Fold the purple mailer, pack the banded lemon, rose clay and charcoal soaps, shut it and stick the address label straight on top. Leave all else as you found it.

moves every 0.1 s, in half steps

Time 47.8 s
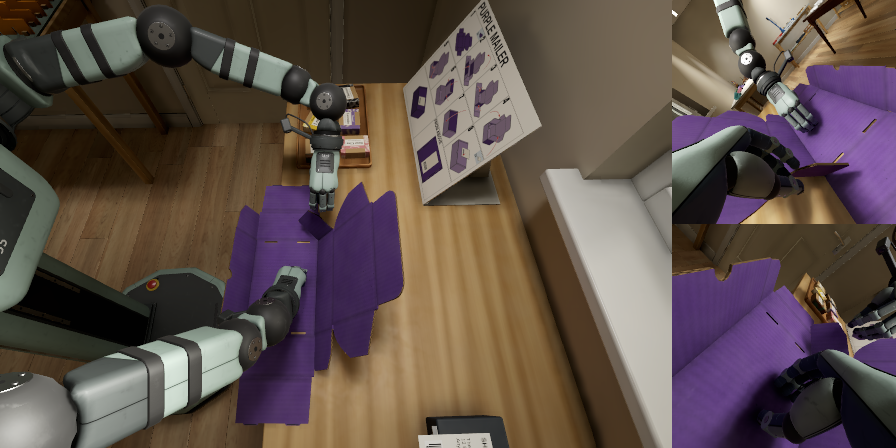C563 R476673297501600500519499598029t513519604i518561606m504561605r490561602e438574240 L492651340495599486503515599004t510470606i521452605m503453606r490452602e430586380

L517496456524530504500t502504499i499496500m500495500r500495500
L512498464517520502500t501508499i498492500m500491500r500491500
Rt498495501 Lt501511500i498490500m500489500r500491500
Lt501511500i499489501m500489500r500490500
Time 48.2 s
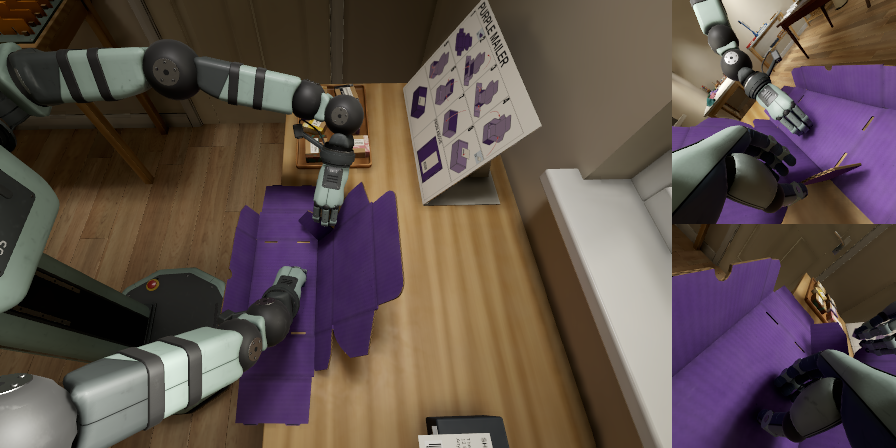C563 R476673297501600500519500598029t513520604i518561606m504561605r490561602e438574240 L494651335492600496515505599022t512478605i518443605m503443605r490443602e433592367

L499500501t501512500i499489500m500489500r500489500
Lt501509499i499491500m500491500r500490500
Rt497494500i501495499
hold
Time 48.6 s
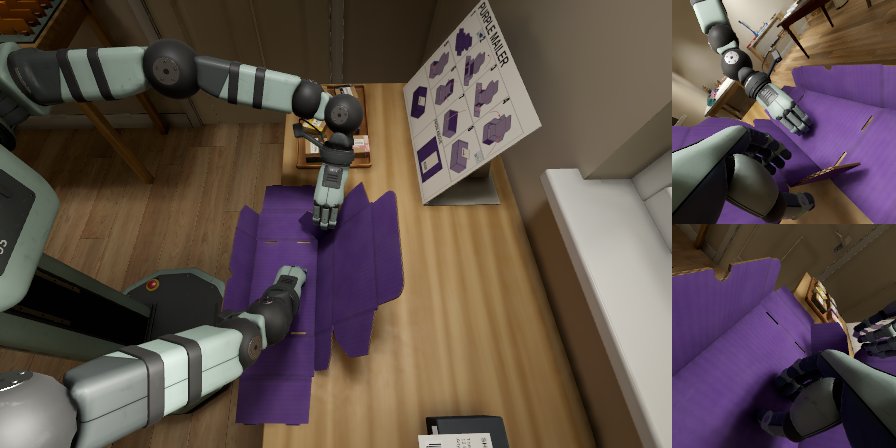C563 R476673297501600500519500598029t513519604i518561605m504561605r490561602e438574240 L494651335493600496515505599042t513488605i517433605m503433606r490433602e433592368

hold
Rt497494501 L491522497
Rt497494501 L486544498500500497500t500499500i500501500m500501500r500501500
L477550495
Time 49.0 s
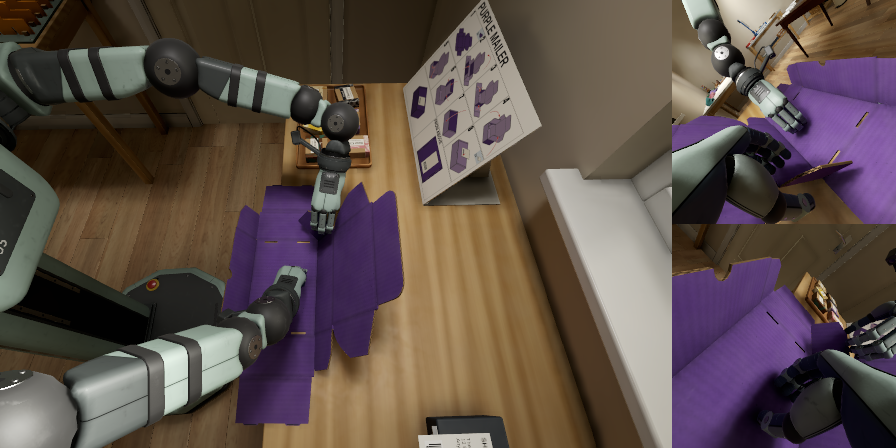C563 R476673297501600500519500598029t513519604i518561605m504561605r490561602e438574240 L492657335494600496515505599042t513488604i517433605m503433606r490432602e433593369

Rt497493501i500495500 L473540494t500498500i500502500m500502500r500502500
L471532492i500501500m500501500r500503500
Ri500495500 L476528491t500492499i500504500m500502499r500506500
Rt497493501 L480526489t500499500i500501500m500502500r500501500
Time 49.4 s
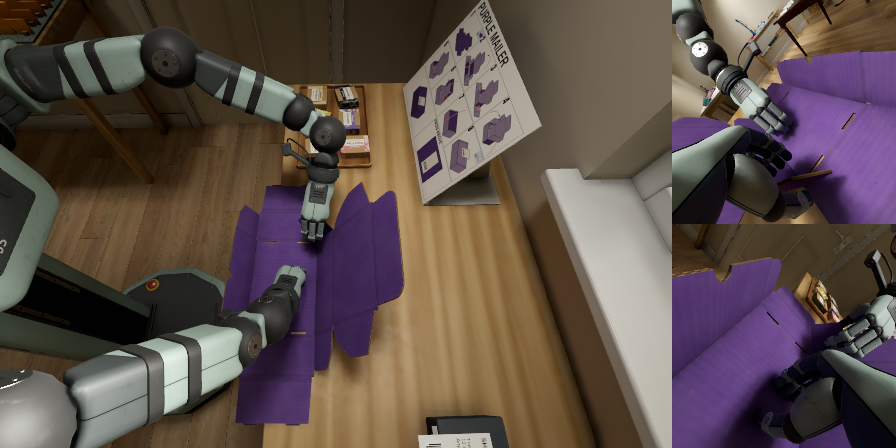C563 R476673297501600500519500598029t512519604i517560605m504561605r490561602e439574240 L487663333494600496515505599036t513484604i517436605m503435605r490437602e432590371

L483522486t500497500i500504500m500505500r500503500
L485516486t500497500i500505500m500508500r500505500
L488510483t500496500m500505500
Li500505500m500505500r500505500
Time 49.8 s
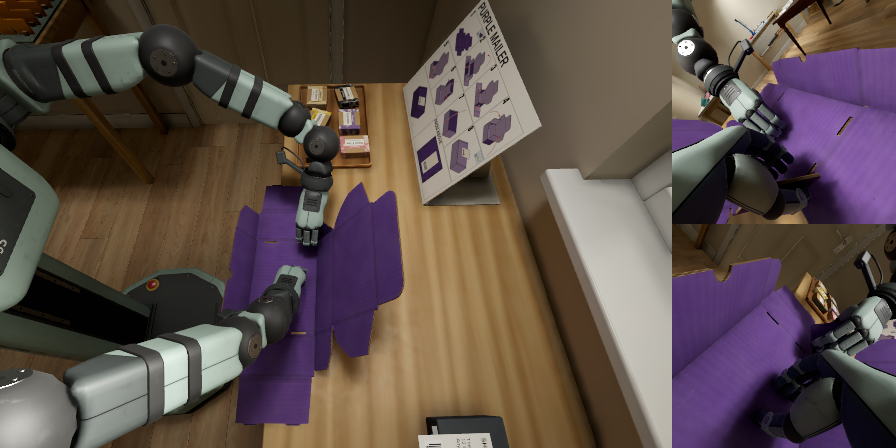C563 R476673297500600499519500598029t512519604i517560605m504561605r490561602e439574240 L484667331494600496515505599027t513481604i517440605m503442605r490441602e432588370

Rt497492501 Lt500497500i500505500m500504500r500504500
Ri501496500 Lt500497500
Lt500496500i500505500m500505500r500505500
Lt500496500i500505500m500505500r500505500
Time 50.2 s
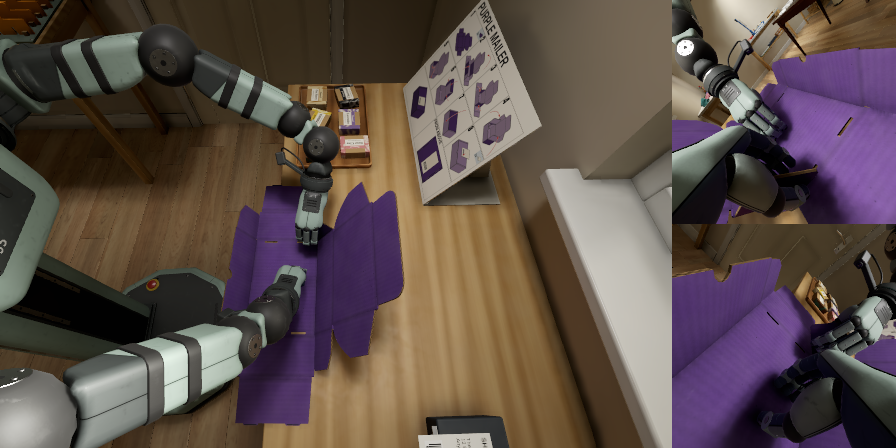C563 R476673297500600499519501598029t513519605i517560605m504561605r490561602e439574240 L484666331494600496515505599019t513479604i517446605m503447605r490446602e432588370

Lt500496500i500505500m500505500r500505500
Lt500501500i500505500m500505500r500505500
Li500505500m500505500r500505500
Li500505500m500505500r500505500
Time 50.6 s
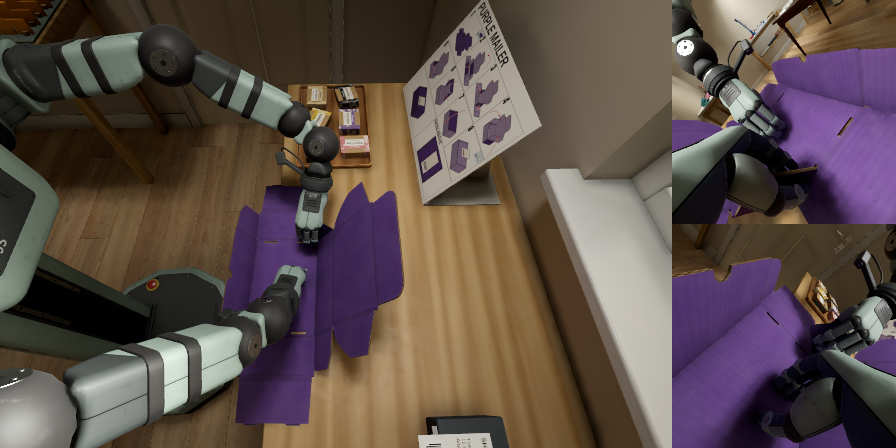C563 R476673297500600499519501598029t513519605i517560605m504561605r490561602e439574240 L484666331494600496515505599013t513479604i517452605m503453605r490452602e432588370

Rt497491501 Li500505500m500505500r500506500
Li500505500m500505500
Lt500491499i500504499m500502499
Lt501481495i500509496m501504497
